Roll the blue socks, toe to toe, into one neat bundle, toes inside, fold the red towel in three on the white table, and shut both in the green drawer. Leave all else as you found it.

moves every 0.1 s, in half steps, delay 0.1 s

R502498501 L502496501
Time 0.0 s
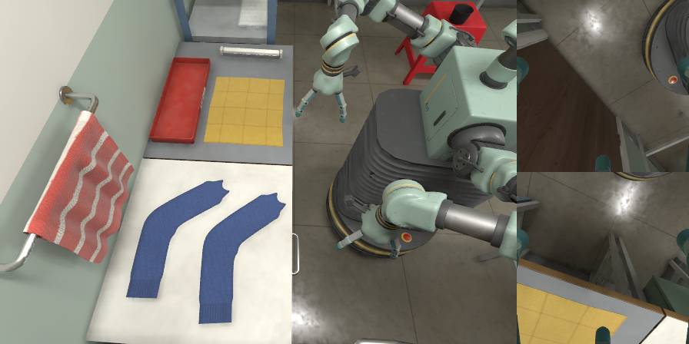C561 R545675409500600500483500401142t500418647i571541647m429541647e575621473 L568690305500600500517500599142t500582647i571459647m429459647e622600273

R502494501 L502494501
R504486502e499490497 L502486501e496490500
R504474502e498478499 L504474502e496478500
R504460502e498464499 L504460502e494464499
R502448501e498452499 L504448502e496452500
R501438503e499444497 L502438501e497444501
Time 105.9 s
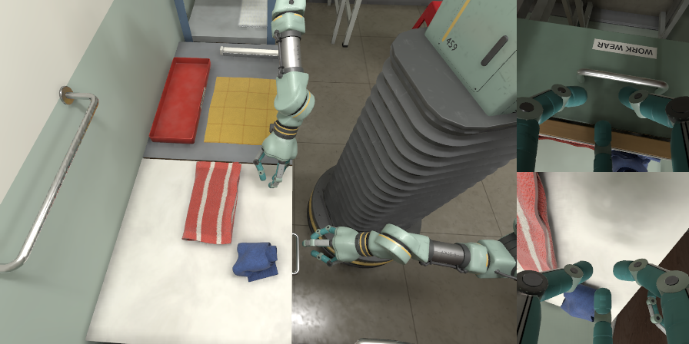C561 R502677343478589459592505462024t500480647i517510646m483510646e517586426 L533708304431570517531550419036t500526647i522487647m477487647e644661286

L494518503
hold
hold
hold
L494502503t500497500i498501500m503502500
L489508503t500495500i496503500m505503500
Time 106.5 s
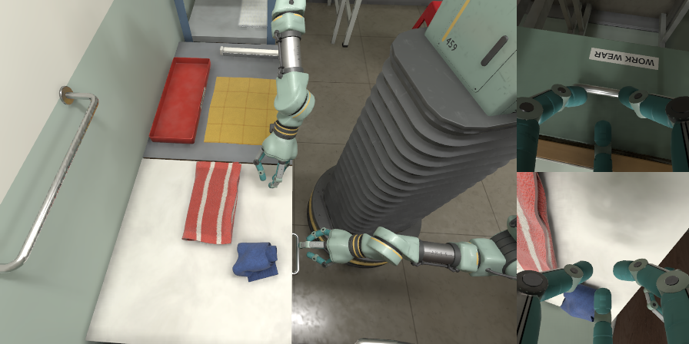C561 R502677343478589459592505462024t500480647i517510646m483510646e517586426 L531713304431570517531550419036t500526647i522487647m477487647e641662287

L477520502t500495500i496503500
L469530502t500495500i496503500m505503500
L465534504t500495500i495503500m505503500
L467532504t500495500i495502500m505503500
L476524504t500495500i495502500m505503500
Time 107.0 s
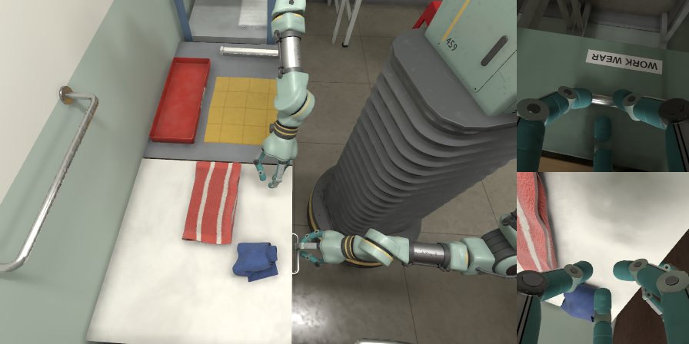C561 R502677343478589459592505462024t500480647i517510646m483510646e517586426 L526718304431570517531550419021t500518647i517491647m484491647e635664289

L482514504t500500499i494502500m505503500
L487506504t500501500i494502500m505503500
L493502501t500502500i493502499m506503499
L496502501i493502499m506503499
Li493502499m505503499
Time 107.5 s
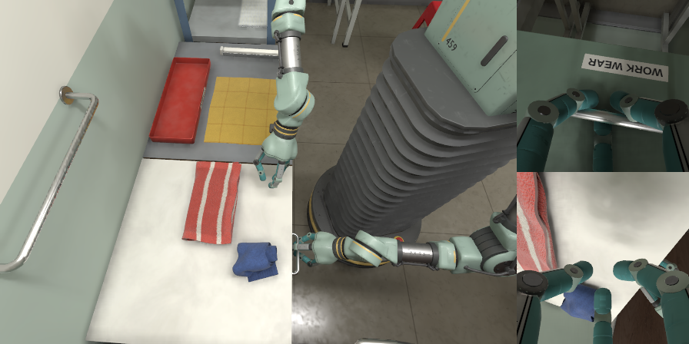C561 R502677343478589459592505462024t500480647i517510646m483510646e517586426 L522721304431570517531550419010t500517647i512495647m492495647e632664290

Li493502499m504502500
Li493502499
Lt500488495i484507490m513508491
Lt500477488i471514477m526515478
L506496500t500471481i464518464m534518465
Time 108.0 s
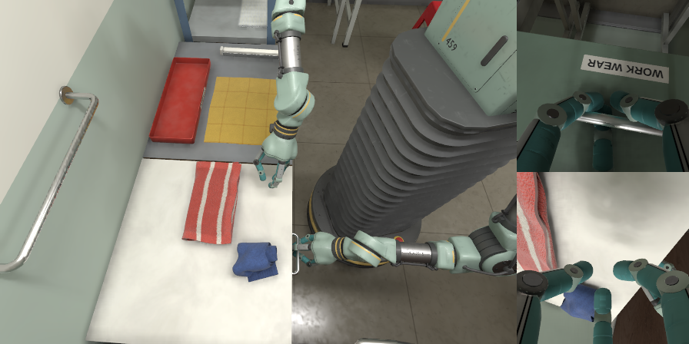C561 R502677343478589459592505462024t500480647i517510646m483510646e517586426 L522722304431570517531550419000t500512645i507500646m496500646e632664290

L511496500t500478486i468515471m530516471
L524496499t500479486i468514471m530516471
L535496499t500484490i472512478m526513478
L554498498500500497500t500507503i497498501m498498501e542498498
L575496497499500493500t500498499i489504494m511505493
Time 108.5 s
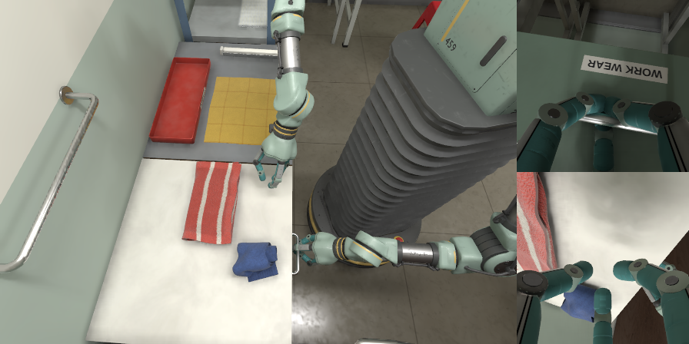C561 R502678343478589459592505462024t500480647i517510646m483510646e517586426 L523722304431570517531550419000t500508643i505499645m495498647e634664289

L599496496497502486500t500487493i477512482m527515478
L615496495498504480500t500475483i468518467m547526457
L630500494498506472500t500477484i471518469m550528455
L636502494498506469500i473519471
L636502494498506469500t500480486e570462463
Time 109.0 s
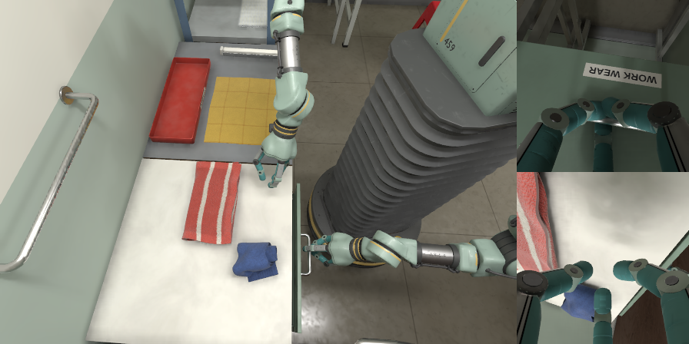C561 R502677343478589459592505462024t500480647i517510646m483510646e517586426 L540721303439577517534546418002t500506642i500497644m484491652e647660285

L637502495498506469500e569460464
L637502495498506466500t500483488i476517475m545525461e564456466
L637502495498506466500t500489492i482513482m539522470e559454463
L636502494498506466500t500495496i489509490m532518479e554452461
L630504497498506469500t500502499i496504496m524513486e552452464
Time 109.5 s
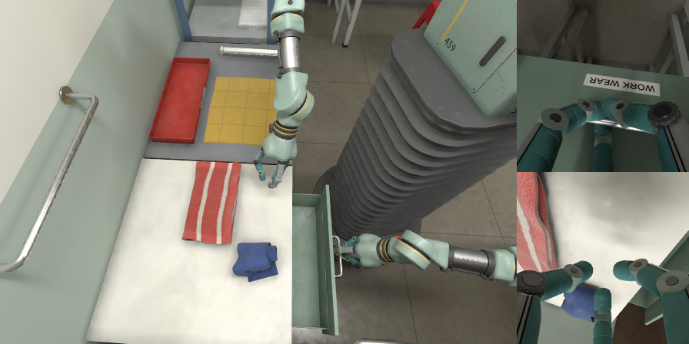C561 R502677343478589459592505462024t500480647i517510646m483510646e517586426 L564721302456588518540537416003t500507642i499497643m484491652e659652278

L613504496499506473500t500508502i504499501m516509492e540458470
L591504499499504479500i504499502
L564504500
L541504502499502490500t500491496i489507492m537521479
Lt500479488i476514478m553530463
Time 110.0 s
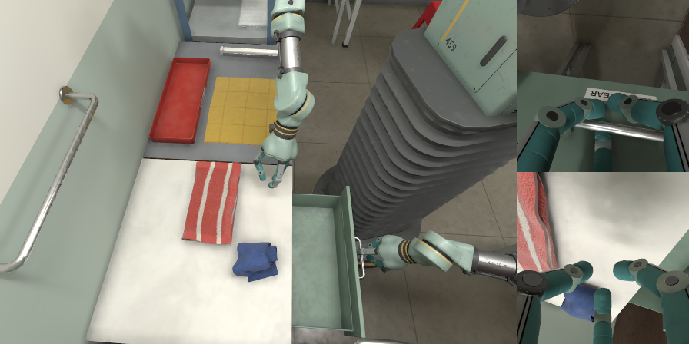C561 R502677343478589459592505462024t500480647i517510646m483510646e517586426 L579721301468593518542531415018t500515644i503496645m472485654e665646274

Lt500475484i472517471m558533452
Lt500483489i482514481m550528459
Lt500490495i491508492m541522471
Lt500497498i499504499m534517479
Lt500503502i505500505m526513487
